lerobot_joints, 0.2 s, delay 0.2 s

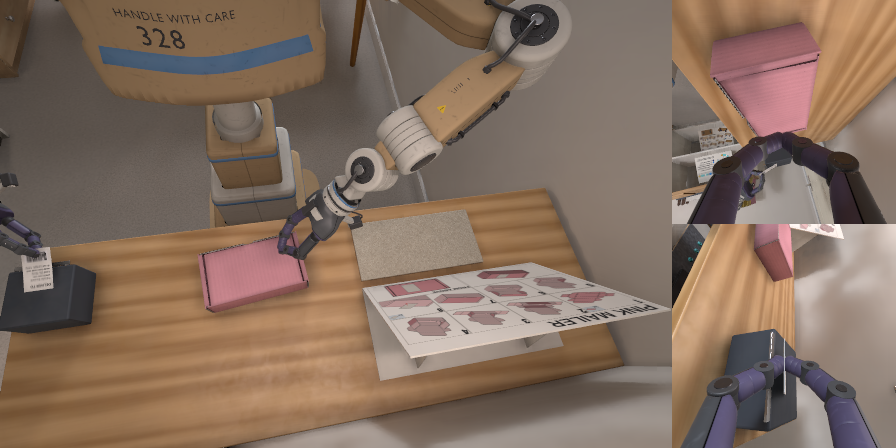R joints 39 84 -112 94 47 34 83, 334 -391 99, 68 68 -27, 37 -1 93, 0, tips 0 -6 145, 0 6 146. L joints 94 41 -115 112 -25 -2 -24, 406 83 140, 20 -65 -73, 98 6 20, 0, tips 0 4 145, 0 -5 146. Torso joints 565. Base. Camera 618 104 754, -37 13 -92, 16 98 7
{"right_j1.pos": 39.2, "right_j2.pos": 83.5, "right_j3.pos": -112.0, "right_j4.pos": 94.0, "right_j5.pos": 47.3, "right_j6.pos": 34.4, "right_j7.pos": 82.6, "right_grip.pos": 0, "right_thumb_x.pos": 0.0, "right_thumb_y.pos": -5.6, "right_thumb_z.pos": 144.9, "right_index_x.pos": 0.0, "right_index_y.pos": 5.7, "right_index_z.pos": 146.2, "left_j1.pos": 93.7, "left_j2.pos": 40.6, "left_j3.pos": -114.5, "left_j4.pos": 111.6, "left_j5.pos": -25.0, "left_j6.pos": -1.6, "left_j7.pos": -24.4, "left_grip.pos": 0, "left_thumb_x.pos": 0.0, "left_thumb_y.pos": 3.9, "left_thumb_z.pos": 144.6, "left_index_x.pos": 0.0, "left_index_y.pos": -5.5, "left_index_z.pos": 146.0, "t1.pos": 565.0, "forward.pos": 0.0, "left.pos": 0.0, "turn_left.pos": 0.0}

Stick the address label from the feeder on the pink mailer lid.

{"right_j1.pos": 44.9, "right_j2.pos": 85.6, "right_j3.pos": -106.8, "right_j4.pos": 112.7, "right_j5.pos": 30.3, "right_j6.pos": 22.0, "right_j7.pos": 72.2, "right_grip.pos": 0, "right_thumb_x.pos": 0.0, "right_thumb_y.pos": 8.1, "right_thumb_z.pos": 137.8, "right_index_x.pos": 0.0, "right_index_y.pos": -16.8, "right_index_z.pos": 133.8, "left_j1.pos": 93.7, "left_j2.pos": 40.5, "left_j3.pos": -114.5, "left_j4.pos": 111.3, "left_j5.pos": -25.0, "left_j6.pos": -1.4, "left_j7.pos": -24.5, "left_grip.pos": 0, "left_thumb_x.pos": 0.0, "left_thumb_y.pos": -24.8, "left_thumb_z.pos": 124.6, "left_index_x.pos": 0.0, "left_index_y.pos": 36.6, "left_index_z.pos": 112.2, "t1.pos": 565.0, "forward.pos": 0.0, "left.pos": -0.1, "turn_left.pos": 0.0}
